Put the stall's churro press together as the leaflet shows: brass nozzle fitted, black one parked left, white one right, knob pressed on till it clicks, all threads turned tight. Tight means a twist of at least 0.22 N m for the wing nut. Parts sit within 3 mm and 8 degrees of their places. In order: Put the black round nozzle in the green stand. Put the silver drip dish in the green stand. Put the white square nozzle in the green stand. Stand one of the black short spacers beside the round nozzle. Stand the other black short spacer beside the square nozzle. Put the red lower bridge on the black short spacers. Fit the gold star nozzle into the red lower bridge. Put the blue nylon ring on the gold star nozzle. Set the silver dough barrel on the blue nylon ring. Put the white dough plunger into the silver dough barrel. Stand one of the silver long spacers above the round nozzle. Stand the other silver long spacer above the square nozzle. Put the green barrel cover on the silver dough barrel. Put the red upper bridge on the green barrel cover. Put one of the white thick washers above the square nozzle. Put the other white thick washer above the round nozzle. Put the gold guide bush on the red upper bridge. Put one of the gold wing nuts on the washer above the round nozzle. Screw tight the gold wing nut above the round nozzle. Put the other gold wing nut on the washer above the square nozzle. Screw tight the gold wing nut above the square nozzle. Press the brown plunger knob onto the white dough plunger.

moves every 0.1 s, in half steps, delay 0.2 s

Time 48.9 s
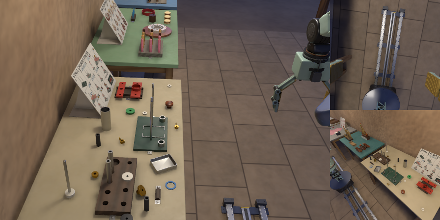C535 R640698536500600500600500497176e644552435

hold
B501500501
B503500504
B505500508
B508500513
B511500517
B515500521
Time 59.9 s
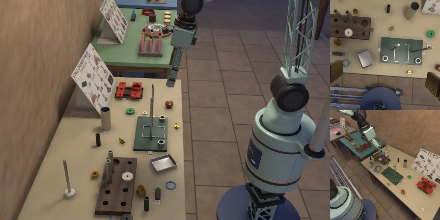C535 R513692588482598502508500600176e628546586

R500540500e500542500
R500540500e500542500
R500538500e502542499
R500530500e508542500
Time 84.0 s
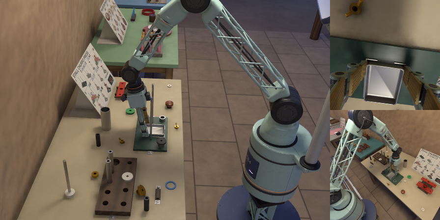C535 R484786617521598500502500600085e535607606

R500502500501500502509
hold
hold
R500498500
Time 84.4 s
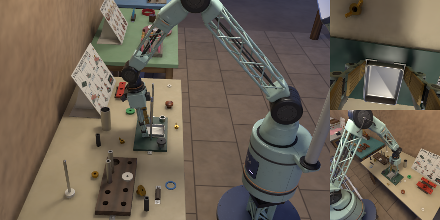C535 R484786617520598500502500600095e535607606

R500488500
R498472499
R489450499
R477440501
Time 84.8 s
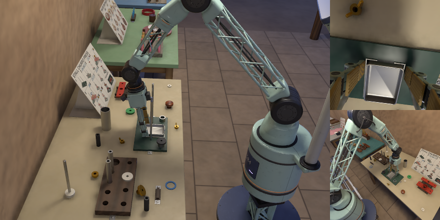C535 R484785617520598500502500600094e536607605

R458452500
R441476493
R440492466498500501500
R454498437499500504476
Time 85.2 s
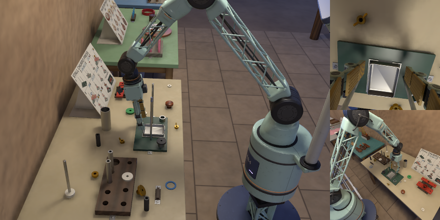C535 R478774617519598500502500600094e540603604

R473498410501500510500
R484498392500500515500
R495496385500500515500
R498498384500500513500
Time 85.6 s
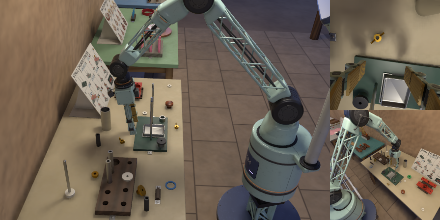C535 R469773603516599500502500600087e536605597

R500498383497500511500
R501496385496500514500
R501498385496502514500
R500496383497502511500
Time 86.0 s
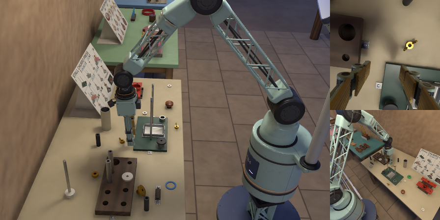C535 R468773579507600501502499600070e541601583

R498496384497500511500
R499498385497498511500
R500498389495500512500
R499498398497500511500
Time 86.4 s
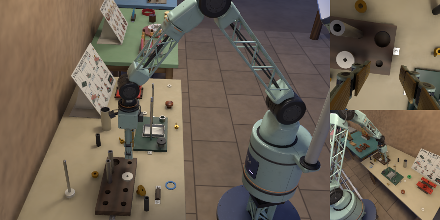C535 R468772555499600502503498600070e545598569

R500498416497500509500
R501500433496500507500
R499500456
R500500473
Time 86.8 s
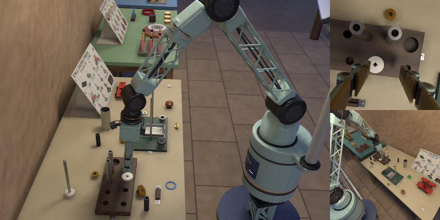C535 R468771535491600502503498600070e549597557

hold
R501500498
hold
R500500500
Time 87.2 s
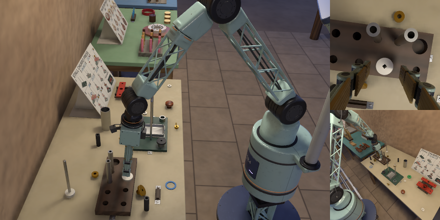C535 R468771530490600501503499600070e549598553

hold
R500510500
R500520500
R500536500
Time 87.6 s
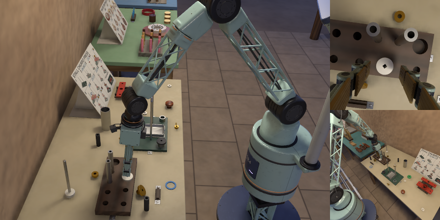C535 R468771530490600500503500600070e549597554

R500544500
R500542500
R500534500
R500522500
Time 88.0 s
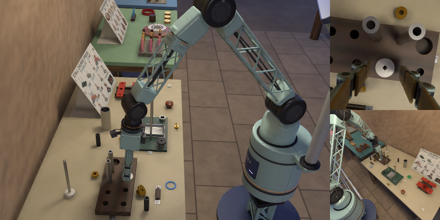C535 R468779530491600500503500600070e546601553

R500516500
hold
hold
hold
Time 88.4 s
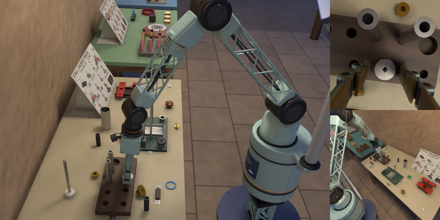C535 R468784530490600500503500600070e542604551

R500500500501500502460
R500502500501500502460
R500500500500500500460
R498500501500500500460
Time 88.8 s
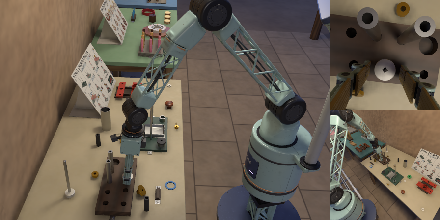C535 R468784530489599500503500600067e542604551

R500500500500500500460
R500500500500500500490
R500498500500500500490
R500490500500500500490
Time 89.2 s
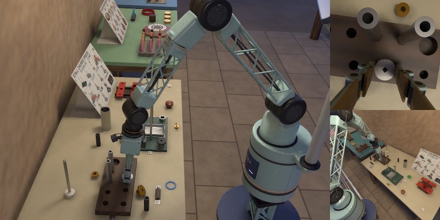C535 R468784530489599500503500600048e542604551

R500478500
R500466500
R500458500
R503454503
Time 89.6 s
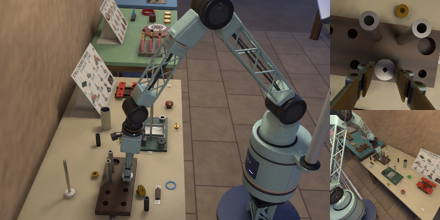C535 R468781530489599500503500600048e544603552

R511454509
R531460526499498498500
R555470544499496498500
R574482559500494500500
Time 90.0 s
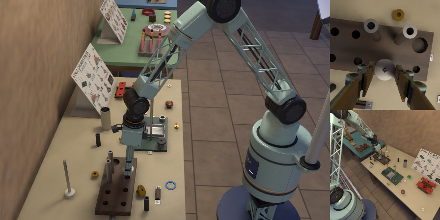C535 R470771531489599500502500600048e550597554

R582488565501494498500
R586490570501494498500
R586492572503496495500
R583492575503494495500
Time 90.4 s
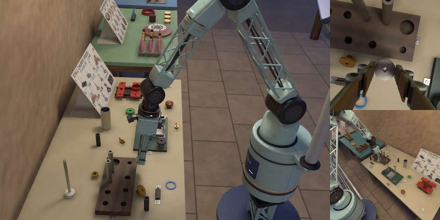C535 R485768544488599499498501600048e560588562

R576494579503494495500
R568494586503494495500
R559494593503494497500
R548494598503494497500
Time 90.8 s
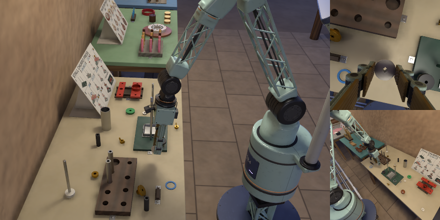C535 R502766560488599498494501600048e570581571

R541492602503494497500
R534494605503494497500
R528494608505494496500
R518494609505494496500
